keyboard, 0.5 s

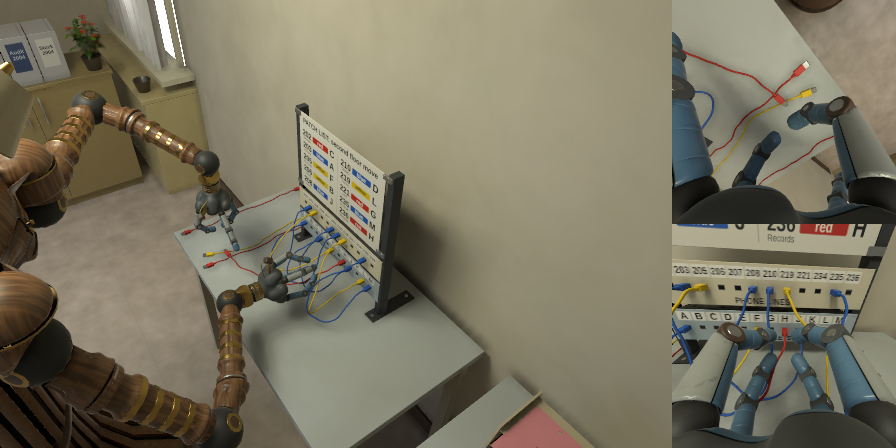R -72 1126 1073, 83 3 55, 39 68 -63, 39, tips 0 -28 179, 28 0 179, 0 30 179, -29 0 179. L -408 1125 1269, -1 100 -1, -81 -1 -58, 21, tips 0 20 163, 146 0 157, 0 -20 163, -145 0 159. Base. Camera 2049, 1 65 76, 100 -2 0

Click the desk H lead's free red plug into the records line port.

R> a60 r109 s53 i1 q3 l1 z11 thumb 0 -6 0 index 6 0 0 middle 0 6 0 ring -7 0 0 L> a2 f84 w5 q2
